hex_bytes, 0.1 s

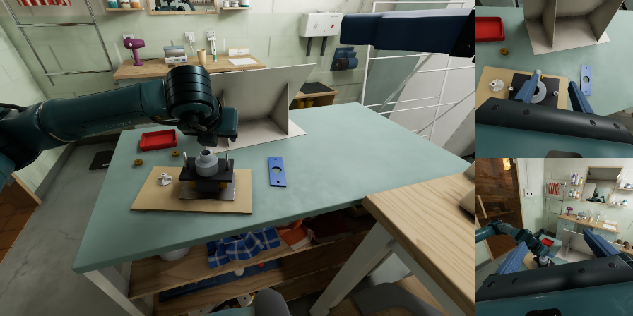R 138 -1 229, -68 7 73, 67 -32 67, 110. L -45 258 410, 10 74 66, 99 -2 -13, 59. Base. Camera 436, 0 62 78, 100 0 0

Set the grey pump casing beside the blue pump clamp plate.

8008008008008008000007BA78180F8007FC80A763800800800
